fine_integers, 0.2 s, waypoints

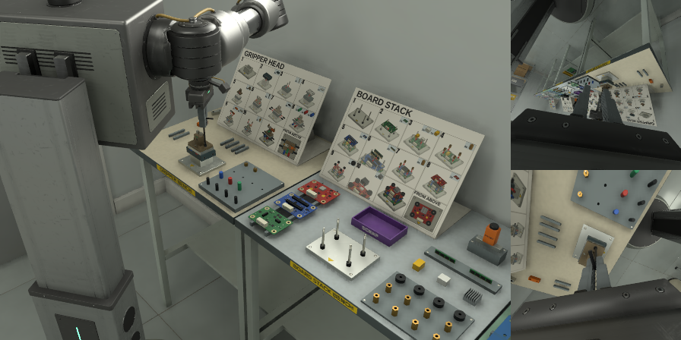R 487 -107 1027, 0 0 -100, -100 -3 0, 4. L 398 308 1107, 0 -71 -71, 100 0 -1, 22. Base. Camera -860 -622 1774, 81 21 -54, 24 -97 -1
48663,-10651,102683,22561,-21843,-1,441,39832,30819,110689,17580,17645,-7347,2162,0,0,0

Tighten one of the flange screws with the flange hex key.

48679,-10633,102670,27241,-15616,4,5,39867,30841,110712,17582,17643,-7332,2162,0,0,-1
